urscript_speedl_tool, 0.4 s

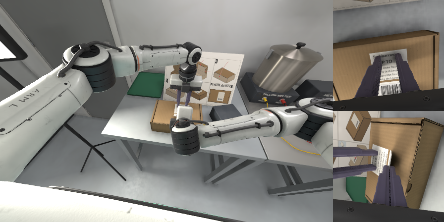R 71 406 321, 10 64 76, -9 77 -63, 0. L 82 417 405, 0 100 0, 99 0 -13, 29. Base. Head 9 49. Camera 1371, 0 75 66, 100 0 0

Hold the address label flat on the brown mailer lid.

speedl(in_tool([-0.001, 0.001, 0.001, 0.00, 0.00, 0.00]), a=5) # right
rq_move(227) # right
speedl(in_tool([0.000, 0.000, 0.000, 0.00, 0.00, 0.00]), a=5) # left
rq_move(196) # left
set_base([0.000, 0.000, 0.000])
set_head([0.00, 0.00])
